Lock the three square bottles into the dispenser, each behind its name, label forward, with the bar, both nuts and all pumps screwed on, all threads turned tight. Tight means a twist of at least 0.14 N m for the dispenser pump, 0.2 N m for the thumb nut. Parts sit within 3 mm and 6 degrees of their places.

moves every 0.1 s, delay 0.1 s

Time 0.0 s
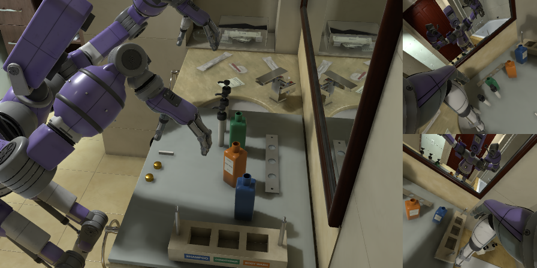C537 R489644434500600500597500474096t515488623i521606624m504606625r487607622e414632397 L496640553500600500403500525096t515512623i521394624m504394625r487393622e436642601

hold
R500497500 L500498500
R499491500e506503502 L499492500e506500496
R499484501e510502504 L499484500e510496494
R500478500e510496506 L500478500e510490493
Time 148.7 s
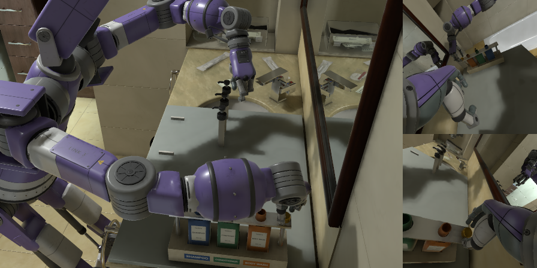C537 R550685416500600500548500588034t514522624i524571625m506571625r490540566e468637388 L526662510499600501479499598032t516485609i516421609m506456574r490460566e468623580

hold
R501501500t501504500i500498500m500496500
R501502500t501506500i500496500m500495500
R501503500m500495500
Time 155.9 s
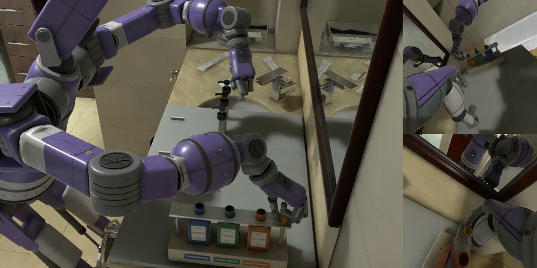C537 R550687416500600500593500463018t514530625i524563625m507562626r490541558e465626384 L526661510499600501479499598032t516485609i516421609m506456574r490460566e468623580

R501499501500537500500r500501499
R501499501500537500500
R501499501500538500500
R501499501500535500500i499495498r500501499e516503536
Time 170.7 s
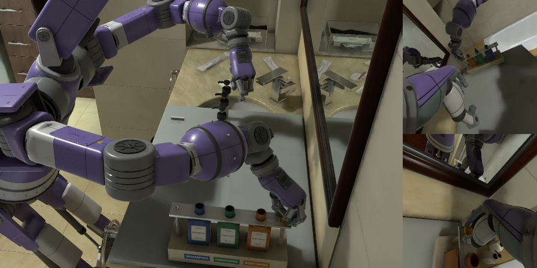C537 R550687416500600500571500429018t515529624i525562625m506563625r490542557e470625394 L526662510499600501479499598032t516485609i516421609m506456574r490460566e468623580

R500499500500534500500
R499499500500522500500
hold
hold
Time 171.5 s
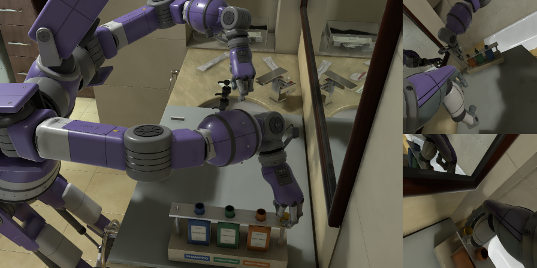C537 R550687416500600500540500408020t515528624i524563626m506563625r490543556e474627401 L526662510499600501479499598032t516485609i516421609m506456574r490460566e468623580

R500498500500469500500t500499500i500502500m500502500
R499500500500458500500t500498500i500502500m500503500
R499501500500453500500t500495500i500507500m500506500r500499502
R500501500501452500500t500495500m500506500r500499505e478499465
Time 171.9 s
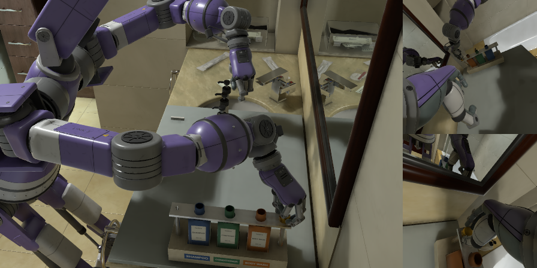C537 R550686416500600499578500437024t515526624i524565626m506566625r490543556e467625388 L526662510499600501479499598032t516485609i516421609m506456574r490460566e468623580

R500501500501451500500t500497500r500499505
R500500500500453500500r500499506
R499501500500456500500r500499505
R500500500501459500500r500499504
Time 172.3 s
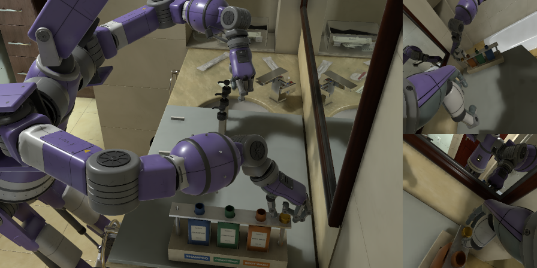C537 R550686416500600499600500501034t515522624i524571626m506571625r490541562e460627378 L526662510499600501479499598032t516485609i516421609m506456574r490460566e468623580

R500501500501459500500
R501500500501459500500
R501500500501460500500r500500501
R500501500500458500500
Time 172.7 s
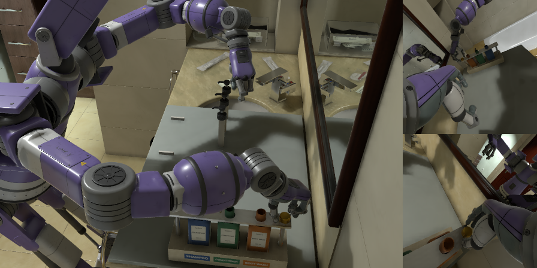C537 R550686416500600499582500557034t515522624i524571626m506571625r490540565e462634379 L526662510500600501479499598032t516485609i516421609m506456574r490460566e468623580

R500501500500459500500
R500501501500475500500
hold
hold
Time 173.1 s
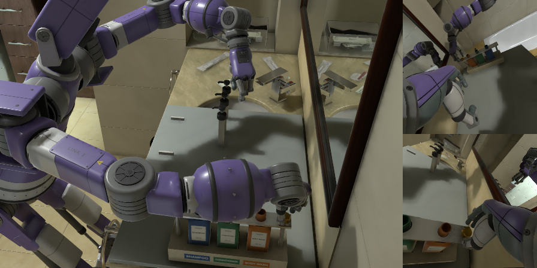C537 R550686416500600500548500588034t515522624i524571626m506571625r490540566e468637389 L526662510499600501479499598032t516485609i516421609m506456574r490460566e468623580

hold
R500501499500500500500t500504500i499495500m500497500
R500502500t500505500i499493500m500495500
Rt500505500
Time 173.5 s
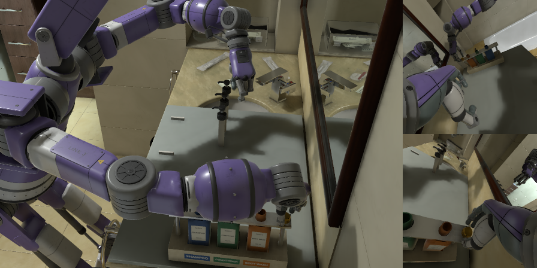C537 R550686416500600500548500588030t515524624i524568626m506570625r490540566e468637389 L526662510499600501479499598032t516485609i516421609m506456574r490460566e468623580

Rt500505500i500493499m500495500
Rt500504500i500494500m500495500
Rt499500500i500499500
R500500499500506500500t500501500i500498500m501500500
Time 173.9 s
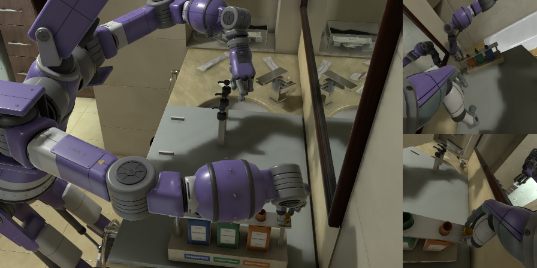C537 R550687416500600500548500588021t515528625i524563626m506564625r490540566e468637389 L526662510499600501479499598032t516485609i516421609m506456574r490460566e468623580

R500500499500513500500t500507498i499496498m500499499r500500499
R500500499500523500500t501513497i499493498m500496498r500500497
R500500499500531500500t502515495i499492497m499493497
R500500499500536500500t502514496r500500497
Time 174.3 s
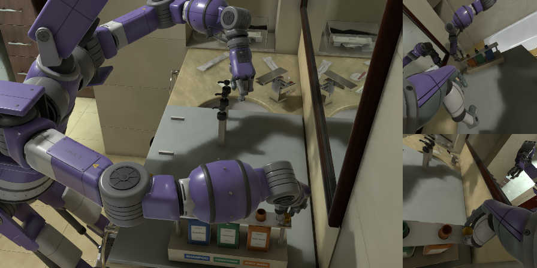C537 R550687416500600499568501573019t515529624i524562626m506564625r490541564e463636381 L526662510499600501479499598032t516485609i516421609m506456574r490460566e468623580

R500500500500537500500i498491498r500500497
R501499500501537499500i498491497
R501499500501536499500r500500497e498483498
R500499500500536500500
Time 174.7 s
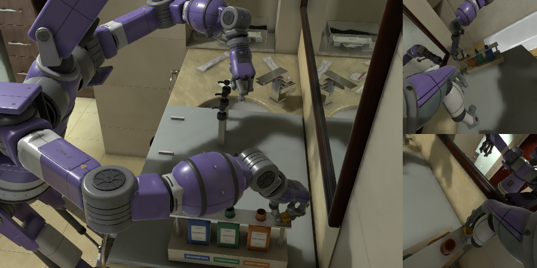C537 R550687416500600500596500528018t515530624i524562626m506563625r490541561e459630377 L526662510499600501479499598032t516485609i516421609m506456574r490460566e468623580

R500499499500536500500r500501497
R500499499500537500500
R500499499500537500500
R500499500500537500500r500501498e516496522
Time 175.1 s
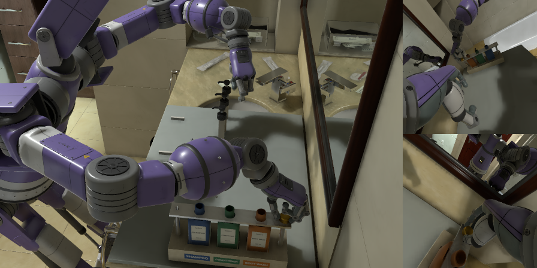C537 R550687416500600500597500476018t515530624i524562625m506563625r490541558e463628382 L526662510499600501479499598032t516485609i516421609m506456574r490460566e468623580

R500499500500537500500
R500499499500537500500
R500499499500537500500e517499531
R500499499499536500500
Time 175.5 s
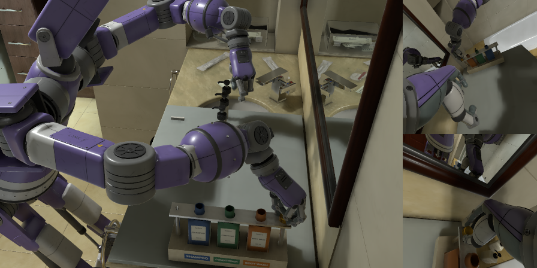C537 R550687416500600501571501429018t515529624i524562625m506563625r490542556e470627393 L526662510499600501479499598032t516485609i516421609m506456574r490460566e468623580

R500499500499533500500
R499499500499522500500
hold
R499499499t504514497r499501500
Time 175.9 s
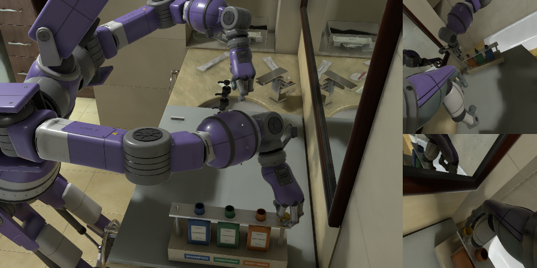C537 R550687416500600500538500408018t514529624i524562625m506563625r490542556e474628402 L526662510499600501479499598032t516485609i516421609m506456574r490460566e468623580

hold
Rt503511498i498494499m500496499
Rt501504499i499498500m500499500r501500500
R499498499500498500500t500500499i500501500m500501500r501499500
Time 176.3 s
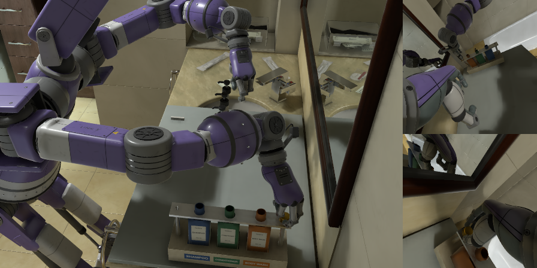C537 R550687416500600500538500407019t514529625i524562626m506563625r489543556e474628402 L526662510499600501479499598032t516485609i516421609m506456574r490460566e468623580

R499499499500492500500t500499499i500501499
R500499500500482500500t500499499i500502499m500502499
R500500500500469500500t500498500i500502500m500503500e486493470
R500500500501457501500t500495500i500507500m500506500r500499502
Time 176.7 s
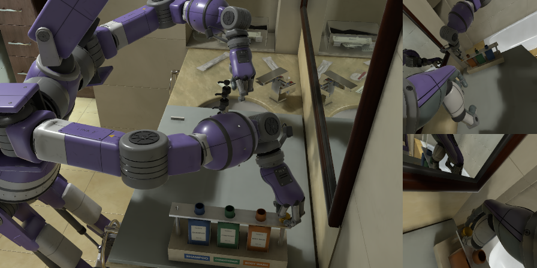C537 R550686416500600499560499420024t514526624i524564625m506565624r490542556e471627395 L526662510499600501479499598032t516485609i516421609m506456574r490460566e468623580

R499500500501452501500t500494500i500507500r500499505
R500500501501451500500t501497500m500504501r500498506e478501465
R500500501501450500500i499502500r500499506
R500500501501454500500r500499505
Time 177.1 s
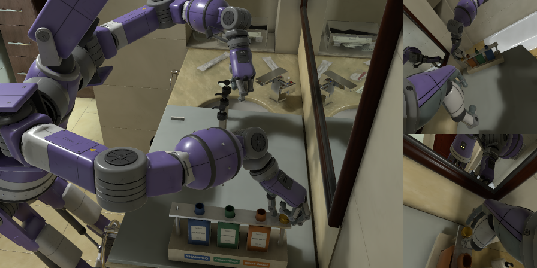C537 R550686416499600499597501478034t515522624i524571625m506571625r490540562e463627381 L526662510499600501479499598032t516485609i516421609m506456574r490460566e468623580

R500500500501470499500m501500500
Rm501500500r500500502
hold
R500500501500499500500
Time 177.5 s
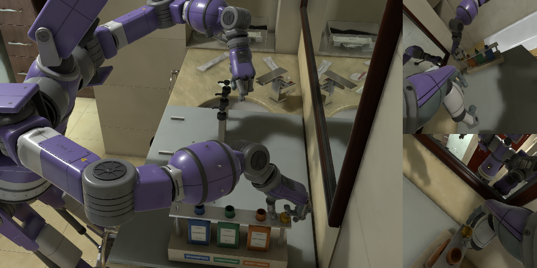C537 R550686416500600500600500504034t515522624i524571625m507571625r490540565e460629378 L526662510499600501479499598032t516485609i516421609m506456574r490460566e468623580

R500500500
hold
Rt500502500i500498500m500497500
R500501500t500504500i500496500m500495500
R500502501i500496500m500495500
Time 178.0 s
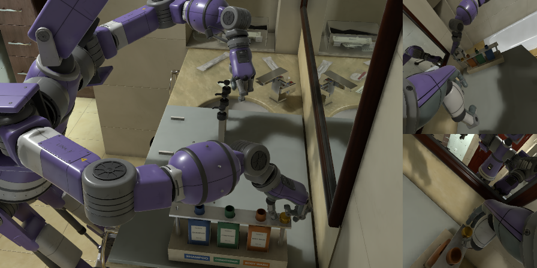C537 R550686416500600500600500505032t515523624i524570625m507570625r490540566e460629378 L526662510499600501479499598032t516485609i516421609m506456574r490460566e468623580

R500502501t500504500i500496500m500495500
Rt500503500i500496500m500495500
Rt500503500i500496500m500495500
R500500500501502500500t500503500i500495500m500499499
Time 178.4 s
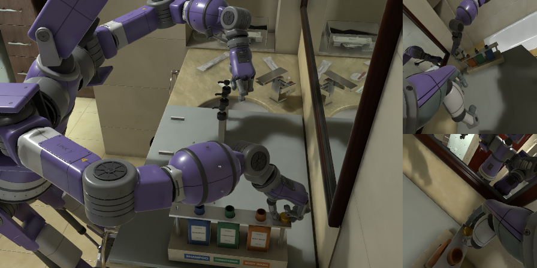C537 R550687416500600500600500505022t515527624i524565625m507564626r490540566e460629378 L526662510499600501479499598032t516485609i516421609m506456574r490460566e468623580

R500500500501507500500t500499500i500495500m500500499
R500500500500513500500t500500501i500499500m500498499e503496504
R500500500500516500500t501511498i499496499m499492498r500500499
R499500500500517500500t502522493i498491496m499488495r500500497
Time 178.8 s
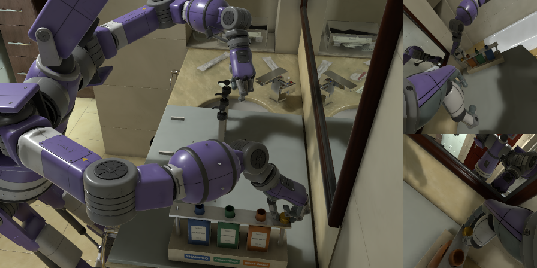C537 R550687416500600500600500492021t515527625i524562626m507564625r490540566e461628379 L526662510499600501479499598032t516485609i516421609m506456574r490460566e468623580

R499500500500517500500
R500500499499517500500t503521493i499489497m499486495r500500497
R500499499499516500500t503523492i498489496m499485494r500500497e506496509
R499499499500516500500t504526491i498488496m499484494
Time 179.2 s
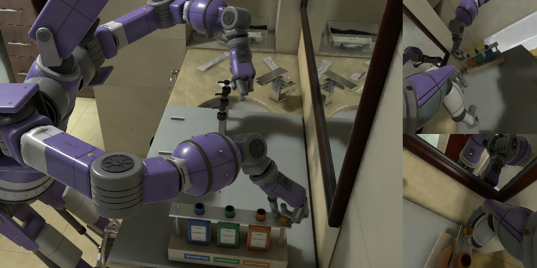C537 R550687416500600500595500468017t514530624i524560625m506563625r490540562e464628382 L526662510499600501479499598032t516485609i516421609m506456574r490460566e468623580

R499499499500517500500t505529489i497487495m500483493r500500497
R499499499500517500500r500501497
R499499499500517500500t506528489m500483492
R499499500500517501500r500501498e508496514
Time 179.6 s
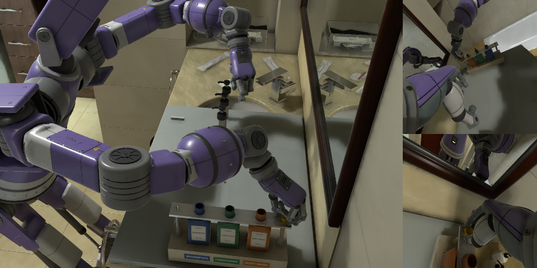C537 R550687416501600500584499446016t512530624i524560625m507562626r490541558e467627387 L526662510499600501479499598032t516485609i516421609m506456574r490460566e468623580

R499499499500517501500
R499499499500517501500t509528489r499501498
R499499499500517500500
R498499499500517500500t512528489r500501499
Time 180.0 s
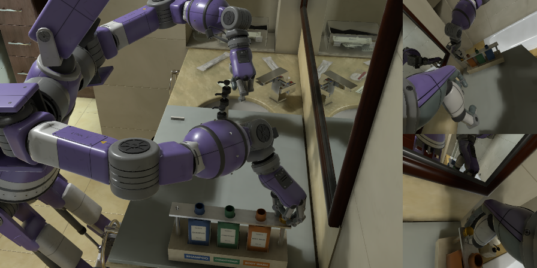C537 R550687416501600500569500428015t509530624i524559625m507563626r490542556e470627393 L526662510499600501479499598032t516485609i516421609m506456574r490460566e468623580

R498499498500517501500
R498499498500518501500t514529489m498481491r500501500
R497499499500518501500
R497499499501517501500t516529489m498480491
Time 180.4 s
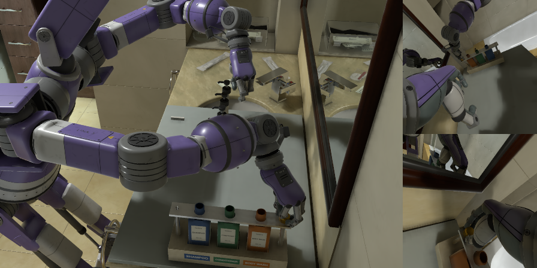C537 R550687416501600500550499413015t508530624i524559625m507563626r490543556e473628400 L526662510499600501479499598032t516485609i516421609m506456574r490460566e468623580

R497499499501511501500
Rt517529488
hold
hold
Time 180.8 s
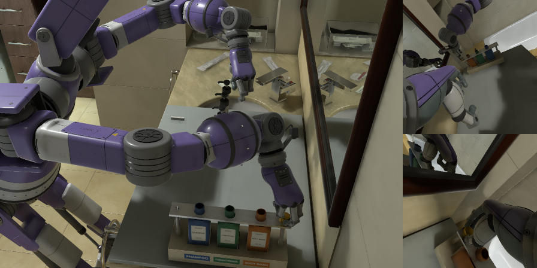C537 R550687416500600500538500408016t510530624i524560625m509562626r490543556e474629402 L526662510499600501479499598032t516485609i516421609m506456574r490460566e468623580

Rt509515496i498493498m498490496
Rt499500500i500499500m500499500
Rt500499500i500501500m500501500
Rt500499500i500501500m500502500
Rt501498500i500502500
Rt501497500i500502500m500502500
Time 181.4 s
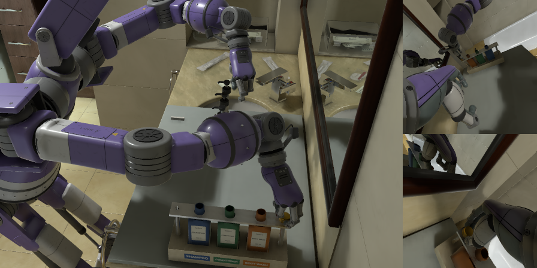C537 R550687416500600500538500408020t509528624i524563626m509565626r490543556e474629402 L526662510499600501479499598032t516485609i516421609m506456574r490460566e468623580

R500500500t503493500i500508499m499508499r500498504
Rt504489500i500516499m498515498r500499505
R500500500t504489500i499515500m498514499r500499505
Ri499509500m499508500r500499505
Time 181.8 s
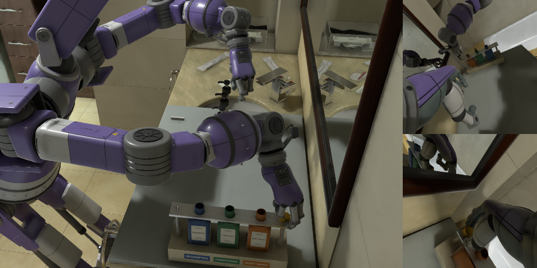C537 R550687416500600500538500408040t513520624i524574625m508575625r490542560e474629402 L526662510499600501479499598032t516485609i516421609m506456574r490460566e468623580

Rr500499505
Rm499499500r500499504
hold
R500499500t501500500
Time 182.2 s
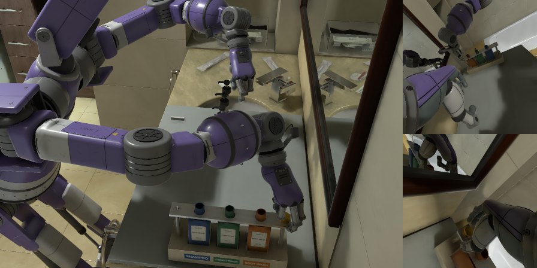C537 R550687416500600501538500408050t514514624i523580625m506580625r490541565e474629402 L526662510499600501479499598032t516485609i516421609m506456574r490460566e468623580

R500493500
R500484500e499488500
R500478500
R500479499
